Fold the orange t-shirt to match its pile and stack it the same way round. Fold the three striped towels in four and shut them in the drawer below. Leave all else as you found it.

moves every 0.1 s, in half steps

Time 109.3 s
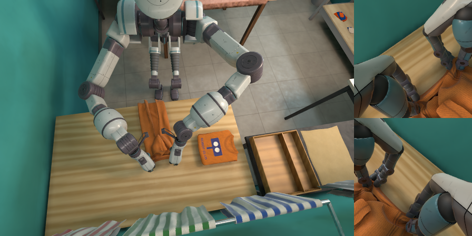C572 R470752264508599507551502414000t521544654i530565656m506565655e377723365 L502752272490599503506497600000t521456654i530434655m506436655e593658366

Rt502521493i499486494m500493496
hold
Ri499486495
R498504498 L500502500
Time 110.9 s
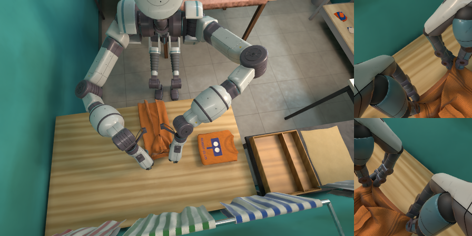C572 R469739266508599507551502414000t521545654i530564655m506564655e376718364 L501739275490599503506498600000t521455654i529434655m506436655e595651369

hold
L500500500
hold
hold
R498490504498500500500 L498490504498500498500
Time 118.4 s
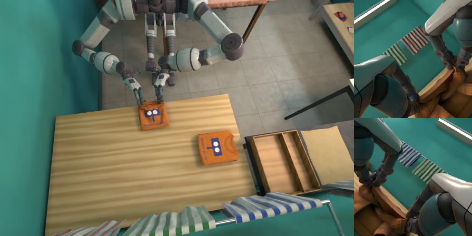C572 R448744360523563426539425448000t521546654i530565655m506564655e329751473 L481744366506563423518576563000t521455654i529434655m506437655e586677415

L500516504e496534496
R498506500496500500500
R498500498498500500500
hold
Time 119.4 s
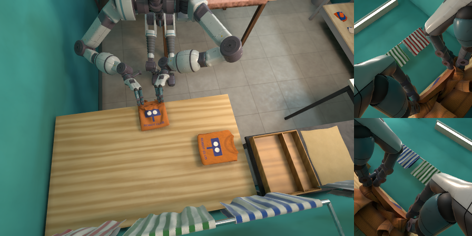C572 R448745361523561424539423450000t521546654i530565655m506564655e330755476 L481745366506561421518577561000t521454654i529434655m506437655e586682415

Rt501503498i500507501m500507499 L500500504t501497498i500498499m500494499e513526507
R498498504t500492500i500513500m500514500 L500498504t500508499i501486500m500486500e513522507
Rt500488500i499516500m500515500 Lt500512500i500483501m501486500e508514505
R498498504t500486500i500515499m500512500 L500500504t499513500i500486499m501487500
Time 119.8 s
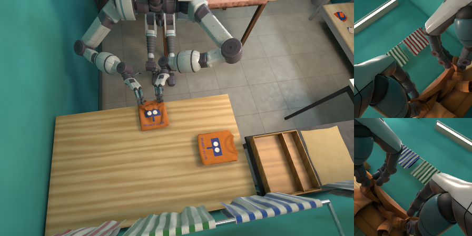C572 R448745361523561424539423450016t521540653i530576656m506577654e329754477 L481745367506562421518577562016t522460653i530423655m506425654e588686416

R499502510t500494500i500506499m500505500 L499502508t500506500i500495499m500493500
R497504516i500500499 L497504516t500501500i500500499m500497500
R496508522t500501500e489498517 L496506522
R496508526t500501500e489498519 L494508529t500498500i500499500e500528500
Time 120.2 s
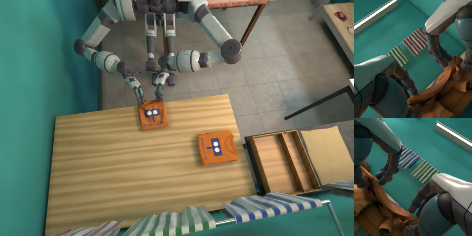C572 R447746364523561424539423450027t521534653i530582655m505582654e328754479 L481746370506561421518577561027t521466653i530418654m506418654e588688416

R496510530e490498523 L494510531t500494500i500501500m500501500e506546506
R496508530 L494508531t501491498i500504499m500503499e506544506
R494508531 L496510530t501490498i500506499m500503499
R494508531 L494508531t500494498m500503499e500532502
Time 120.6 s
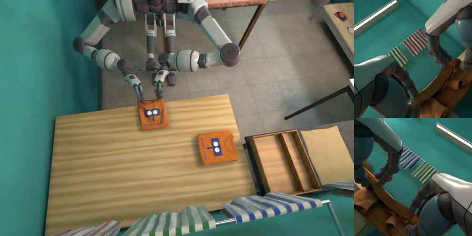C572 R447748370523561424539423450026t521535653i530581655m505582654e326754484 L480747376506562421518577561016t522457652i530421654m506421654e589695417

R494508531 L494508529t499500500i500501500m500501500e505544508
R494508529 L494508529t499510502i500496501m500497501e500542506
R496508530 L496508530e496530502
R496506528 L494508531i500497501e498534504
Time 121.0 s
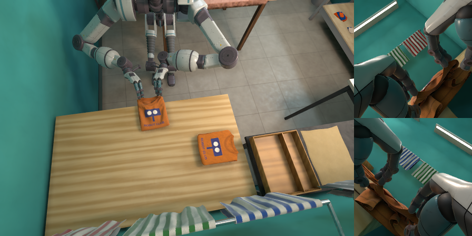C572 R445749376523561424539423450026t521535653i530581655m505582654e324753489 L478749382506562421518577561023t521463653i530420654m506419654e588703418

R496506524 L496506524e503540510
R497504516 L497506518e505536510
R499502510 Le502520506
hold
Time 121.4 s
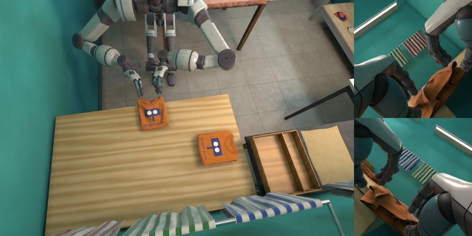C572 R445750380523561424539423450026t521535653i530581655m505582654e323753493 L478750386506561421518577561026t521465653i530419655m506419654e589709420

hold
hold
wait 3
R500504500498500496500t500497500i500503500m500502500 L498504502496500502500t500502500i500498500m500498500e502514504
R498508500496500494500t500494500i500506500m500506500 L498506502492502503500t500506500i500494500m500494500e505528512
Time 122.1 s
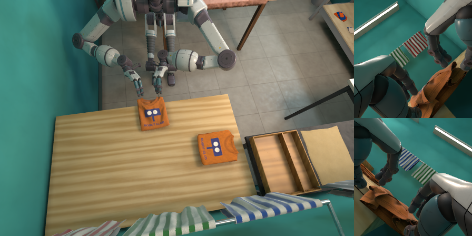C572 R445750380524560424538422450029t521533653i530583655m505583654e323754493 L478750386505560420517578560028t521466653i530418655m506417654e589710420

R498512500493500491500t500491500i500509500m500509500 L498510502490502505500t500509500i500491500m500491500e507538515
R498510502491500489500t500490500i500510500m500511500 L500512500489500507500t500511500i500490500m500490500e507542517
R500512502489500487500t500489500i500511500m500511500 L500514500487500509500t500511500i500489500m500489500e505544518
R498514502489500489500t500489500i500511500m500511500 L500514500487500507500t500511500i500489500m500489500e506544520
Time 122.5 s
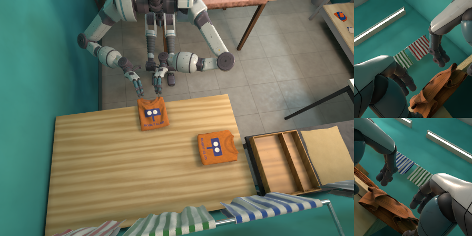C572 R445752380528554421532417455054t521521653i530596655m505596654e327761501 L477752386502554416514583554054t521479653i530405655m506404654e590718423

R498514500489500489500t500488500i500511500m500511500 L498512500487500507500t500511500i500489500m500489500e506544520
R498512500489500489500t500488500i500511500m500511500 L498512500487500507500t500512500i500489500m500489500e504542520
R500512500489500487500i500508500 L498514500485502507500t501510500i500492500m500492500e504540520
R500512502491500487500 L498512500485502507500i500495500m500495500e504540520
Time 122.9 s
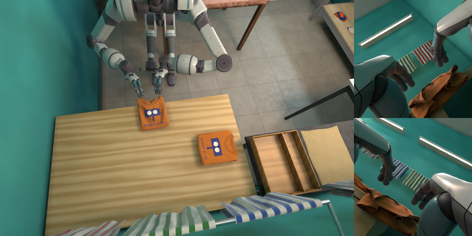C572 R444754380533546417525411461079t521508653i530608655m505608654e336771512 L477754386499546411510589545079t521492653i530392655m506392654e591726427

R500510500491500489500 L498512500487500509500e502540520
R498510500489500489500 L498510500487500509500e502538520
R498508500489498487500 L496510500487502509500e504534520
R498510500491498487500 L498512500487504507500e506532522
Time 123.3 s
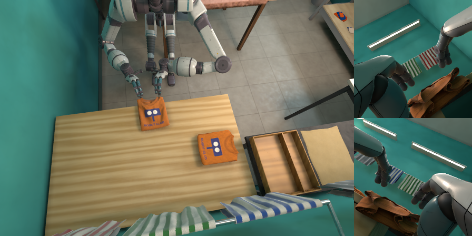C572 R444756380537537415518407467081t521507653i530609655m505609654e352784524 L476756386496538407505593537082t522493653i530391655m506391654e591734431

R500506496491496489500 L498510500487504507500e506530522
R500510496491496489500 L498512498487504507500e506530522
R500510496491496489500 L498508496487504509500
R500510498491498487500 L500510496487504509500
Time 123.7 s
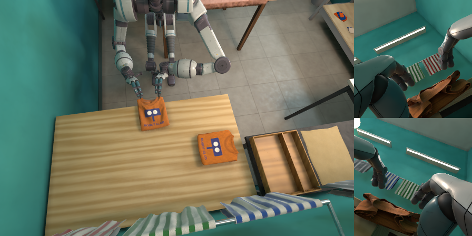C572 R444757380542529414512404473081t521507653i530609655m505609654e376796534 L476757385492529404501596529082t522493653i530391655m506391654e592740435

R498506496491498489500e638538525 L498508496489504507500e499516510
R498508496491498489500 L498510496489504507500e499524516
R500504496493498491500 L498506496491504507500e501524518
R502504496495498492500 L500506496492502505500e503522518
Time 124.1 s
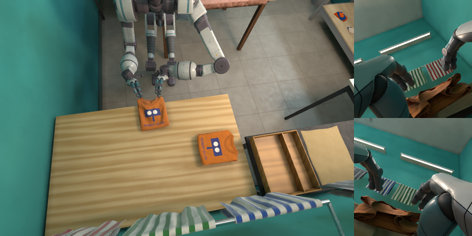C572 R444758379545521413505402479081t521507653i530609655m505609654e401802538 L475759384489521403497598522082t522493653i530391655m506391654e592744438

R501500490 L499502490
R503502482 L501500482
R504500472 L504500472
R505502465 L507500465
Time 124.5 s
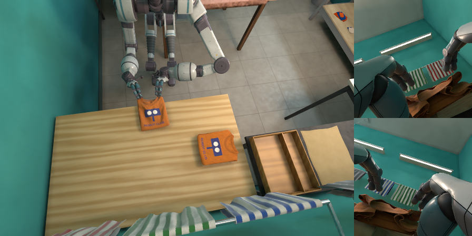C572 R445758375546520413504402479081t521507653i530609655m505609654e403803535 L476759380489520403496598521082t522493653i530391655m506391654e592745439

R507498461 L507500463e504486494
R507502461500500500500 L507500463e503484492
R505498461 L507500463e501486492
R505500465 L507500463e502490494
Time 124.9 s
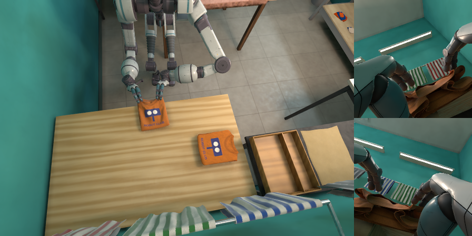C572 R446758367546520413504402480081t521507653i530609655m505609654e403804526 L477759373489520403496598521082t522493653i530391655m506391654e593742437

R504498472 L506500469e502492496
R504500480 L502500478e502494496
R503500488 Le500496498
hold
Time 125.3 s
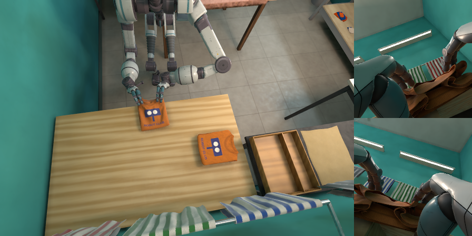C572 R447758364546520414504402479081t521507653i530609655m505609654e403804521 L477759369489520403496598521082t522493653i530391655m506391654e593741436

hold
L502500500
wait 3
Rt500503500i500499500m500499500 Lt500498500i500501500m500501500
R498498502t500506500i500496500m500495500 L498498502t500494500i500504500m500505500
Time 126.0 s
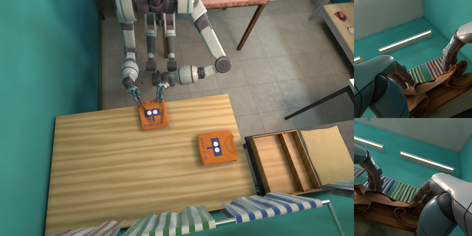C572 R447758364546520413504402479079t521509653i530608655m505608654e403804521 L478759369489520403496598521081t522493653i530391655m506391654e593741437

Rt500506500i500495500
R500498502t500505500i500495500m500495500 L498496502t500495500i500504500m500505500
R500498502t500504500i500495500m500495500 Lt500496500i500505500m500505500
R500496502t500504500i500495500m500495500 L500496502t499496500i500505500m500505500
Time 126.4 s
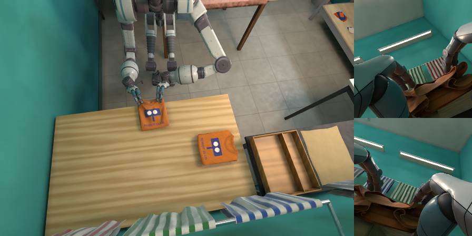C572 R447758364546520413504402479066t521515653i530602655m505601654e402804522 L477758369489520403496598521068t522486653i530397655m506398654e593741437

Rt500504500i500495500m500495500 Lt499496500i500505500m500505500
R500498502t500504500i500495500m500495500 L500496502t500496500i500505500m500505500
R500498502t500504500i500495500m500495500 Lt500496500i500505500m500505500
R500498502t500504500i500495500m500495500 L500496502t500496500i500505500m500505500
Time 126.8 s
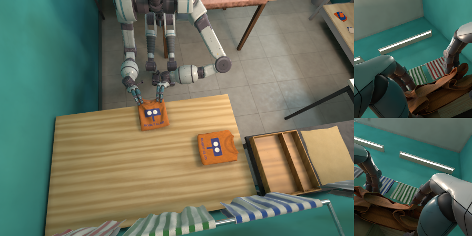C572 R447757365546520413504402479055t521520653i530595655m506595654e402804522 L477758370489520403496598521057t521482653i530404655m506404654e593741437

R498498502t500504500i500495500m500495500 Lt500496500i500505500m500505500
R498498502t500504500i500495500m500495500 L500496502t500496500i500505500m500505500
R500496502t500504500i500495500m500495500 L500498502t500496500i500506500m500505500
Rt500504500i500495500m500495500 L498496502t500496500i500506500m500505500
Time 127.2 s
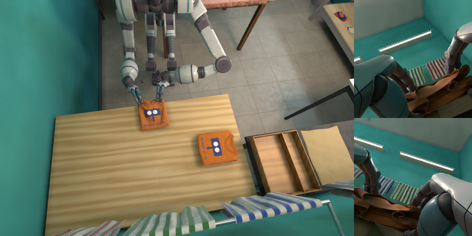C572 R447757365546520413504402479044t521524653i530589655m506589654e401804522 L477757370489520403496598521046t522477653i530410655m506411654e594741437

R500498502t500504500i500495500m500495500 L498498502t500496500i500506500m500505500
R498498502t500504500i500495500m500495500 L500498502t500496500i500506500m500505500
R498496502t500504500i500495500m500495500 L500498502t500496500i500506500m500505500
R500496502t500504500i500495500m500495500 L500496502t500495500i500506500m500505500
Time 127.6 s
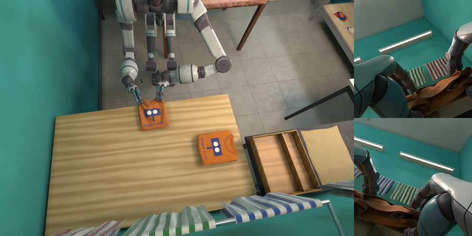C572 R446756365546520413504402479033t522529653i530583655m506582655e400803522 L477756370489520403496598521035t522473653i530418655m506417654e594741437

Rt500505500i500495500m500495500 Lt500495500i500506500m500505500
R500498502t500505500i500495500m500495500 L500498502t500495500i500506500m500505500
Rt500505500i500495500m500495500 L500498502t500495500i500506500m500505500
R498496502t500505500i500494500m500495500 L500496502t500495500i500506500m500505500
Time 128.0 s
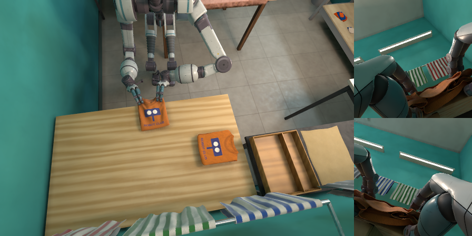C572 R446756366546520413504402479022t522534653i530577655m506576655e400803522 L477756371489520403496598521022t522467653i530425655m506423655e594741437

Rt500505500i500494500m500495500 L500496502t499495500i500506500m500505500
R498496502t500505500i500494500m500494500 Lt499495500i500507500m500505500
R500498502t500506500i500493500m500494500 L498498502t500494500i500507500m500505500
R500498502t500506500i500493500m500494500 L498498502t500494500i500508499m500506500
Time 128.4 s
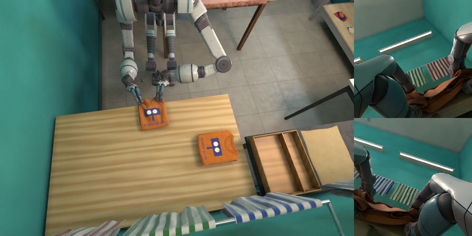C572 R446755366546520414504402479010t522539654i530570656m506570655e399803522 L477755371489520403496598521011t521462654i530432656m506429655e594740437

Rt500506499i500492499m500494499 L500498502t500493500i500509499m500506500
Rt500507499i500491498m500493499 Lt500493499m500506499
R500500500t500503499m500493499 Lt500496499i500505499m500507499
Ri500497499m501493499 Lt500497499i500503499m500507499
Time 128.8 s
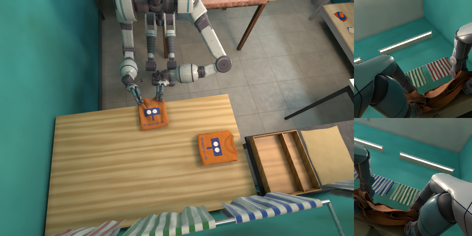C572 R446755366546520413504402480007t522539654i530566655m505566656e399803523 L477755371489520403496598521007t521461654i530434656m506433656e594740437

Rt500511498i500493498m501496498 Lt500495499i500505499m500505499
Rt501518495i499489496m501495496 Lt500488497i499508497m500504497
Rt501523493i499485494m500493495 Lt501480495i499511496m500506496
Lt502477493i499515494m501508495
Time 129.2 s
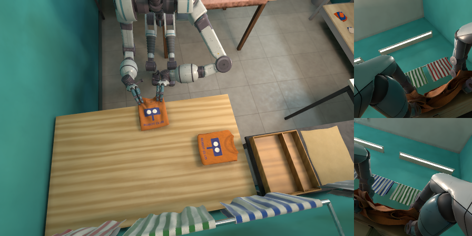C572 R446755366546520413504402480005t522541654i529566655m505567655e399803523 L477755371489520403496598521004t521458654i530434656m505433656e594740437

Lm501508496
hold
hold
R500490498504500500500 L500490498502500502500e502490494
R500478498508500501500 L500478498506500502500
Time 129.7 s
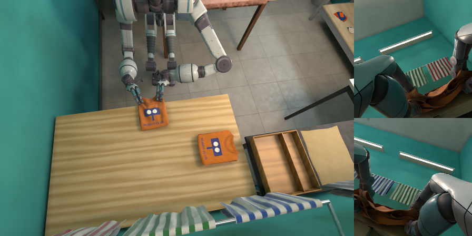C572 R446753366546521414504403478004t522541654i530566655m505566655e397803522 L477754371488521403496598521004t522458654i531435656m506433656e594740437

R500468496510500501500 L500468496510500501500
R500462496510500501500 L500466496512500501500
R502460494510500501500 L502464494510500501500e509478493
R501462492512500503500 L503462490512500503500e509474491
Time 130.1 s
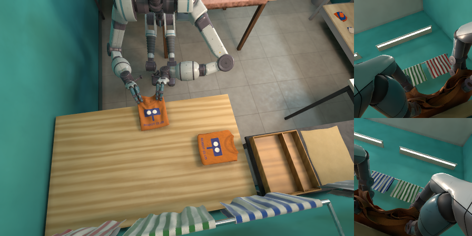C572 R447747365546528416505404471004t522541654i530566655m505566655e368794512 L477747370488528405495596528003t522458654i531435656m506433656e596736436

R501464488514500503500 L503460486514500503500e509472491
R501458486516500505500e372398408 L503458484516500503500e509470493
R503456482518498505500e392396406 L503454482518500503500e509468491
R502454480518498505500e406392405 L502452480518500505500e509466491
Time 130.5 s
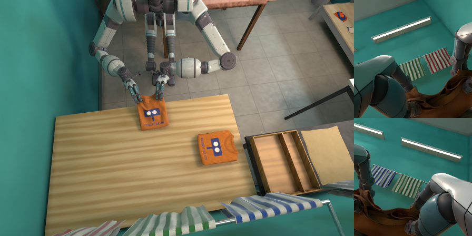C572 R447739361545538419507409460004t522541654i530566655m505566655e343775494 L478739367487539409493591540003t522458654i531435656m506433656e598730434

R502456478518500505500 L504454478518500505500e509464489
R502456478520500504500 L504454476518500503500
R504456476520500504500 L506456475520500502500
R504456474520500504500 L506456475520500502500
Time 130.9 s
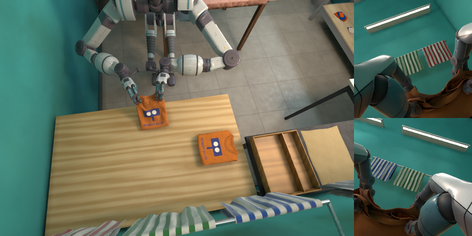C572 R448731357544550425509415449004t521541654i530566655m505566655e331756477 L479731362486550415490585551003t522458654i531435656m506434655e599723432

R504458474520500504500 L506456473520500504500e507458489
R504458472520498504500 L504456472518500505500e505456488
R504458470518498505500 L506456469518500503500e505456488
R505458467518500505500 L505460467520500502500e505460490
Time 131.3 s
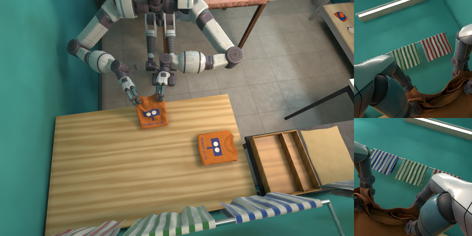C572 R449723351543560433511422438004t521541654i530566655m505566655e327742464 L480723356485561422489578562003t522458654i531435656m506434655e600715430

R505460467520500504500 L505460465520500504500e503460490
R504464470518500503500 L506466469516500505500
R502474476514500503500 L504474478512500503500
R503486488 L503484486
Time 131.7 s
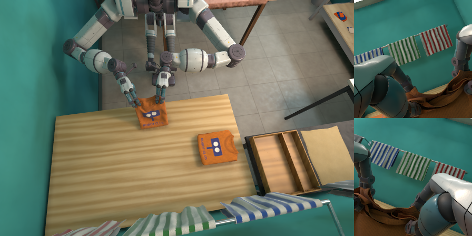C572 R450717346541568440513430430004t521541654i530566655m505565655e328732454 L480717351483568429486570570003t522458654i531435656m506434655e600709428

hold
R500500500
hold
L500500500502500500500
hold
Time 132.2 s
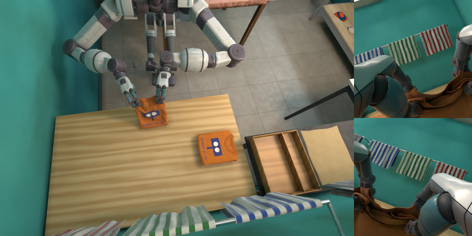C572 R450717346541569440513430430004t521541654i530566655m505565655e328731453 L481717351483569429486570570003t522458654i531435656m506434655e600708428

L500500500
hold
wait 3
R501492488504500502500 L501492490502500500500
R504484476508500501500e506472471 L504484476506500502500
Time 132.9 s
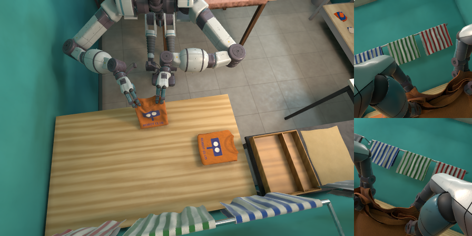C572 R450716345541569440513431429004t521541654i530566655m505565655e328731452 L481716350483569430486569571003t522458654i531435656m506434655e600708428

R505472463512500501500 L507472463510500501500e502470494
R507468457514500503500 L509468457514502503500e502466494
R507462457514498503500 L507462457514500503500e499460490
R507462461514500503500 L507462461514500503500
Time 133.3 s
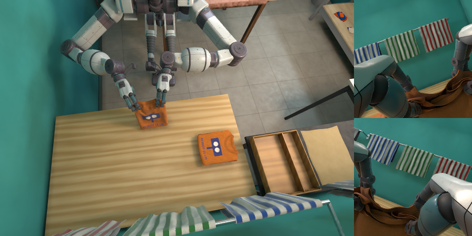C572 R451711337540575447514438423004t521541654i530565655m505565655e331723444 L482711342482575436486562577003t522458654i531435656m506434655e600702426

R505460465514500503500 L505458465514500503500
R504458470514500503500 L506458469514500503500
R502456476514500503500 L506456475514500503500
R505454482512500503500 L504456480512500503500e495464492
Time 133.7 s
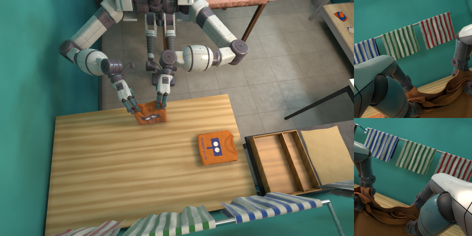C572 R452703331539580454515446417004t521541654i530565655m505565655e336716436 L483703336481580444484554583003t522459654i531435655m506434655e598696424

R503454484510500503500 L503454484510500503500
R503452486510500501500e516460473 L503452486510500501500
R501450486510500501500e514458475 L503450488510500501500
R501448488510500501500 L503446488510500501500
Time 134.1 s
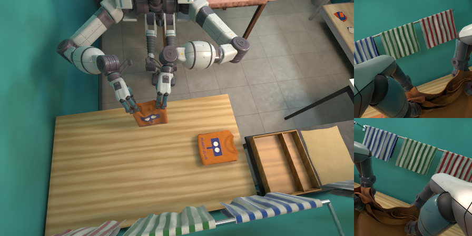C572 R453694328538584460516452414004t521541654i530565655m505565655e339708430 L483694334480584450484548586003t522459654i531435655m506434655e597689422

R501448490510500503500 L501448490510500501500
R501446492510500503500 L501446492508500501500
R502454496508500501500 L502456496508500501500e492470495
R500466498506500502500 L502466498506500502500e494474496
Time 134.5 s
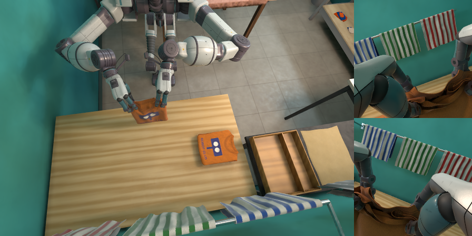C572 R453684327536587466517458411004t521541654i530565655m505565655e342701425 L484684332479587455483542589003t522459654i531435655m506434655e595683421

R500482500 L500482500
L498492500
hold
R500498500
